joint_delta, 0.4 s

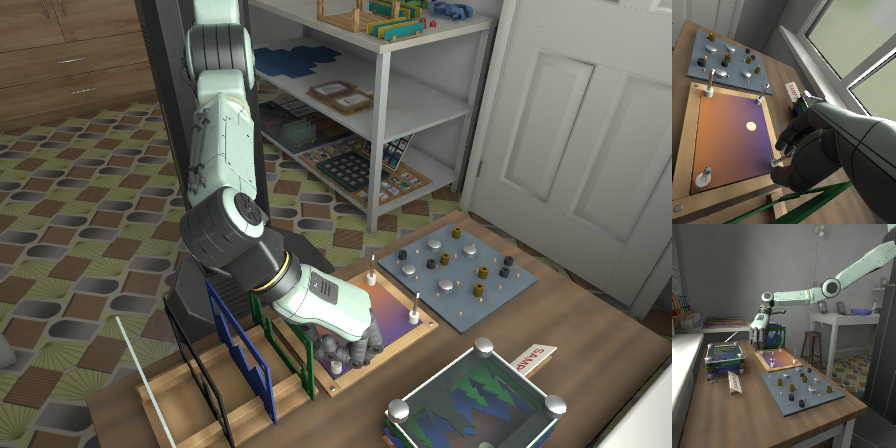R joints 25 47 37 37 -77 -83, 739 -165 775, 0 0 -100, 62 79 0, 27, tips 19 33 149, 31 79 150, 8 79 150, -13 48 79. Torso joints 614. Base. Camera 1060 -389 1304, -65 45 -61, 57 82 1

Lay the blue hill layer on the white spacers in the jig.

R501448708473415652501t500500500i500500500m500500500r500500499 B500500500
